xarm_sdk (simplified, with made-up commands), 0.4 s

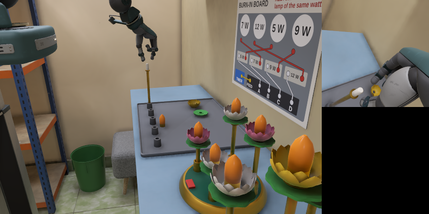R 459 254 1028, 0 -1 -100, 86 51 0, 16, tips 15 25 125, 16 69 126, 7 43 74. Base. Camera 371 -736 1193, 12 92 -36, 99 -15 -3
arm.set_servo_cartesian([458.9, 253.5, 1028.3, -179.7, 0.2, 120.8])
arm.set_gripper_position(144)
arm.move_thumb(15.2, 24.9, 124.5)
arm.move_index(15.5, 69.1, 125.5)
arm.move_middle(6.6, 43.3, 74.1)
base.move(0.0, 0.0, 0.0)

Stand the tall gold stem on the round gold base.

arm.set_servo_cartesian([456.3, 261.3, 1023.2, -179.8, 0.2, 121.4])
arm.set_gripper_position(147)
arm.move_thumb(15.1, 25.0, 124.5)
arm.move_index(15.4, 69.0, 125.5)
arm.move_middle(6.5, 43.9, 74.1)
